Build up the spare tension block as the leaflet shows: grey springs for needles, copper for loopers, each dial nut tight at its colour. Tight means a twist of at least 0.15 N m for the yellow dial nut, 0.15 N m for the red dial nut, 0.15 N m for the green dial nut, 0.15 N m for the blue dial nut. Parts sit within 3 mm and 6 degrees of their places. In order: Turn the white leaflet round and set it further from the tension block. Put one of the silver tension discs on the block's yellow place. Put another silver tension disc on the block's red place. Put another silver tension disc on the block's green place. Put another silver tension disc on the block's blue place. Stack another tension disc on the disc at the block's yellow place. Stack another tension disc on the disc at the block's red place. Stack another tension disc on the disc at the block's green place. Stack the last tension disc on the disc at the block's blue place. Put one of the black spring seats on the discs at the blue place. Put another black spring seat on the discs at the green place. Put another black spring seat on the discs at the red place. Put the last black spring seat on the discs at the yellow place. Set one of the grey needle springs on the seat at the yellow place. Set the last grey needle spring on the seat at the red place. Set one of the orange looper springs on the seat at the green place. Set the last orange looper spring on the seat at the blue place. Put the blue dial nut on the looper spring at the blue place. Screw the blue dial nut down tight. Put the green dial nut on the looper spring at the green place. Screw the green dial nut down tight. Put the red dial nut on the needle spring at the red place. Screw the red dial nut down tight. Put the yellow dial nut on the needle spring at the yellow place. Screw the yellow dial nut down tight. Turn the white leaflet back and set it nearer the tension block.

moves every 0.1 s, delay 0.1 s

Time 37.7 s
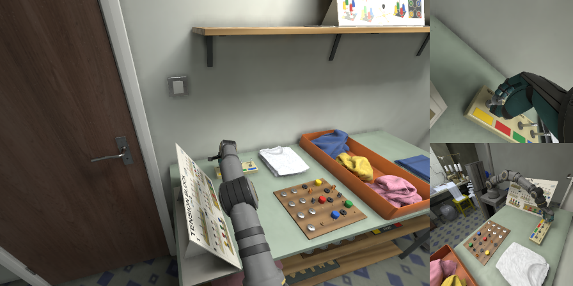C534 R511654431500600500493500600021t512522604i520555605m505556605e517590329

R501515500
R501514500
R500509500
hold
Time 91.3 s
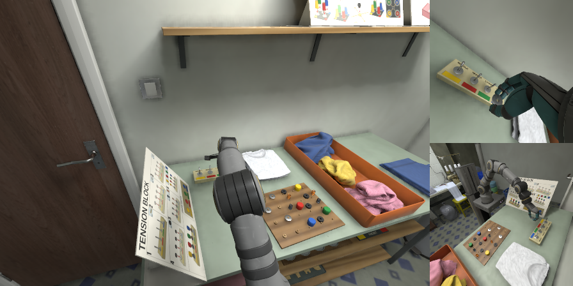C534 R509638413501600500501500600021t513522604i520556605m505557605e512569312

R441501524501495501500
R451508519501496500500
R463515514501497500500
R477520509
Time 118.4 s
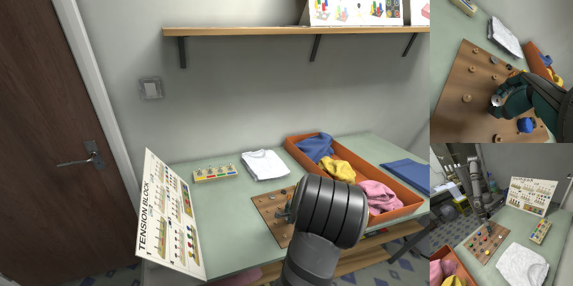C534 R577663362500600500529500596026t513520605i520557606m505559605e543556295

Rt500502499i500497499m500499499
Rt500506498i500496498m500498498
Rt501510497i499495498m500497498
R500499500m500497499
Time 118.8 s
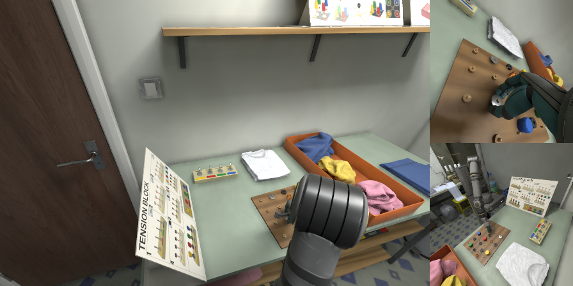C534 R577663362500600500529500596023t513521604i520555605m505557605e543556295

R500494500t501509498
R500487501m500496499
R500477501i500495499
R499468503501499500500t501509498
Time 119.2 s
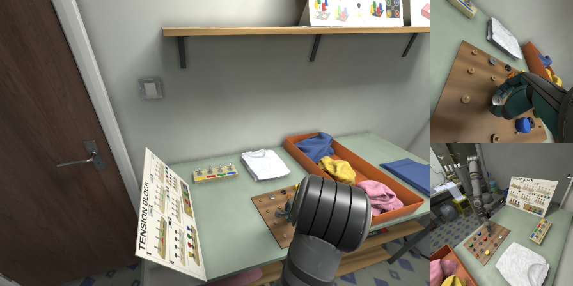C534 R577661362500600500529500596021t513522604i520555605m505557604e542556294

R496459507501497500500
R492453513500495501500
R484454524499494500500
R477459536499493500500
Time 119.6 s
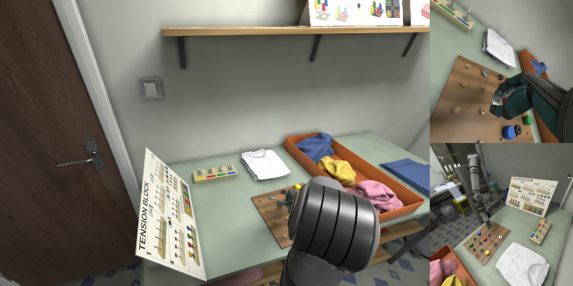C534 R575648365500600501525499597021t513522604i520555605m506557605e538553287

R470471547499492500500
R465482554500492500500
R461492557500492500500
R458496557500492500500
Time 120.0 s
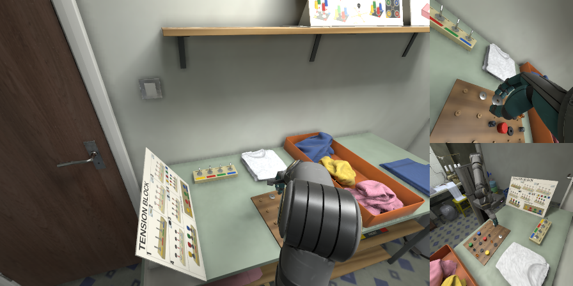C534 R566638380500600500517500599021t513522604i520555605m506557605e535554290

R455499555500492500500
R453500553500492500500
R450500551501492500500
R448500548501492500500
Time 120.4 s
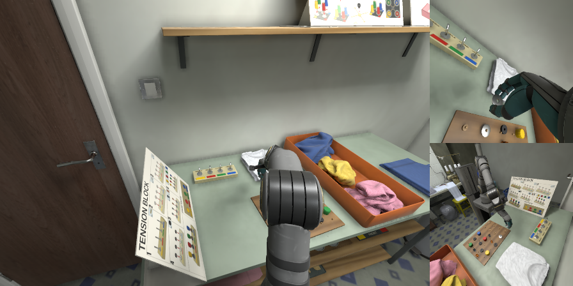C534 R551638398500600499508501600021t513522604i520555605m506557605e532559302

R445500546501491500500
R444500543501491500500
R442500541501491501500
R442500540501492501500
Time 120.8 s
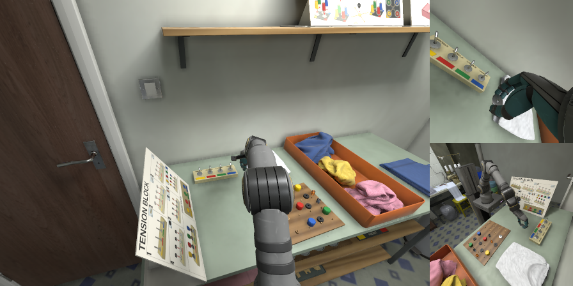C534 R534638413501600499498501600021t513522604i520555605m506557605e527566312

R444500537501492501500
R449501534501493500500
R459508527501494500500
R470515520501496500500
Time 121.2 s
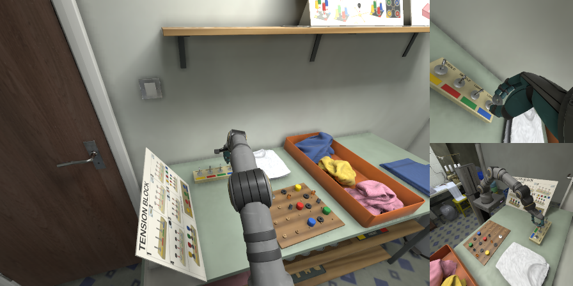C534 R516638425500600500490500599021t513522604i520555605m506557605e521576321

R482520512
R491519506
R497513503
hold
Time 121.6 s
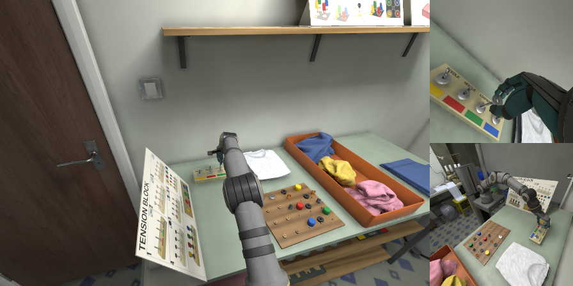C534 R510644429500600500487500599021t513522604i520555605m506557605e519585326

hold
hold
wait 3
R501500499t502510498i499494499
hold
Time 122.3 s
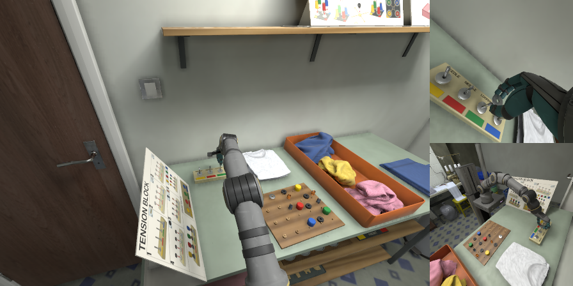C534 R510645430500600500487500599021t513522604i520555605m506557605e519585327

hold
hold
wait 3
R500501500
R500502500
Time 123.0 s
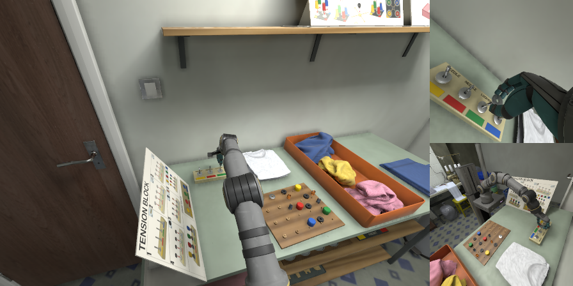C534 R510645430500600500487500599021t514522604i520555606m506557605e519585327

R500504500
R500505500
R501505499
R501504499
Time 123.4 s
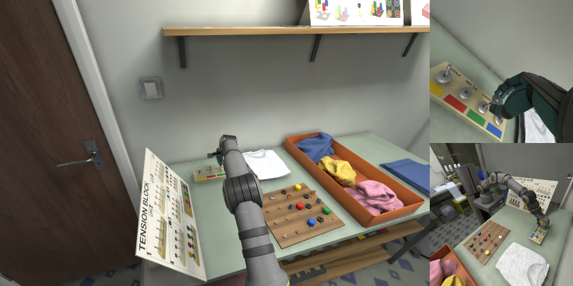C534 R510647430500600500487500599021t514522604i520555606m506557605e519585327

R500503499
R500503499
R500502500
hold
